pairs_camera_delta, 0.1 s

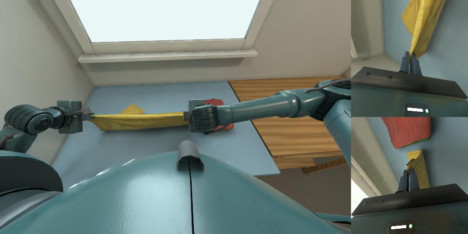R 71 -10 506, -2 -6 100, 0 100 6, 5. L -366 -6 503, -1 -6 100, 0 100 6, 5. Base. Head 5 52. Camera 564, 0 -62 -79

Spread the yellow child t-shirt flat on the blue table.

R: position x=+2 y=+35 z=+1 rotation rx=-1.0 ry=+0.0 rz=-0.1 grip=+2 | L: position x=+2 y=+34 z=+2 rotation rx=-1.0 ry=+0.0 rz=+0.0 grip=+2 | base forward=+0 left=+0 turn_left=+0.0
